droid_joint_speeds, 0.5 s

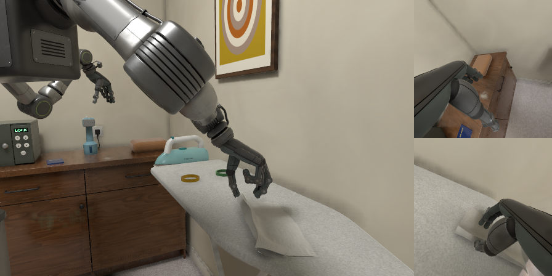R joints -35 53 123 8 -76 92, 260 -631 938, 0 0 -100, 38 -92 0, 40, tips 18 27 148, 28 84 149, 8 84 149, -11 48 79, -26 46 71. L joints 42 18 102 15 -105 14, 729 265 1195, 0 0 -100, -100 0 0, 114, tips 18 13 147, 25 -124 148, 5 -124 149, -15 -125 145, -33 -123 122. Torso joints 941. Camera -483 -795 1205, 92 35 -15, 35 -93 -1

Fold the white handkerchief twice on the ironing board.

[0.03, -0.16, -0.13, -0.10, 0.09, -0.11, 0.65, 0.000, 0.000, 0.000, 0.000, 0.000, 0.000, 0.000, 0.000, 0.000, 0.000, 0.000, 0.000, 0.000, 0.000, 0.000, 0.00, 0.00, 0.00, 0.00, 0.00, 0.00, 0.00, 0.000, 0.000, 0.000, 0.000, 0.000, 0.000, 0.000, 0.000, 0.000, 0.000, 0.000, 0.000, 0.000, 0.000, 0.000, 0.000]
